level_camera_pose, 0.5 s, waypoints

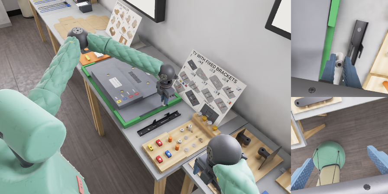R 211 730 333, 0 100 0, 54 0 -84, 110. L 110 915 915, 1 100 0, 54 0 -84, 17. Camera 1019, 0 69 72, 100 0 0
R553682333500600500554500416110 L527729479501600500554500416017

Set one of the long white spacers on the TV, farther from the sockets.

R553682334500600500554500416110 L506729524500600500554500416010
